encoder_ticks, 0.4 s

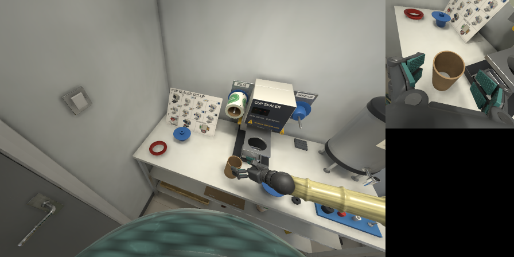R joints 53 79 88 137 5 28 64, 551 -226 143, 65 50 -58, 61 -79 0, 106. Torso joints 773. Base. Camera 131 5 843, 70 5 -72, 7 -100 0
2655,2948,3049,3602,2103,2364,2771,106,773,0,0,2048

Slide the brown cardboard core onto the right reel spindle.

2652,2935,3048,3592,2096,2368,2776,103,773,0,0,2048
